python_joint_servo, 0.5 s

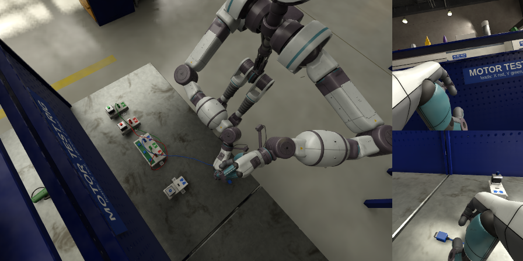R joints 67 1 -86 92 12 -67 110, 581 387 893, 2 54 -84, 100 -4 0, 17, tips 24 32 133, 25 85 135, 8 54 93. L joints 54 83 -40 124 16 -29 94, 699 349 1264, 66 -38 -65, -74 -17 -65, 18, tips 24 -31 133, 25 -85 135, 9 -55 93. Torso joints 537. Base. Camera 887 359 1969, -30 -25 -92, -77 64 8
right.servo_j([1.175, 0.023, -1.508, 1.598, 0.216, -1.167, 1.913])
right.gripper.move(0.017)
right.move_thumb(0.024, 0.032, 0.133)
right.move_index(0.025, 0.085, 0.135)
right.move_middle(0.008, 0.054, 0.093)
left.servo_j([0.942, 1.444, -0.704, 2.171, 0.285, -0.507, 1.634])
left.gripper.move(0.018)
left.move_thumb(0.024, -0.031, 0.133)
left.move_index(0.025, -0.085, 0.135)
left.move_middle(0.009, -0.055, 0.093)
torso.move(0.537)
base.move(0.000, 0.000, 0.000)

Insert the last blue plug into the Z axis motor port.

right.servo_j([1.143, -0.033, -1.512, 1.531, 0.167, -1.191, 1.946])
right.gripper.move(0.018)
right.move_middle(0.009, 0.054, 0.093)
left.move_index(0.025, -0.086, 0.135)
left.move_middle(0.009, -0.054, 0.092)
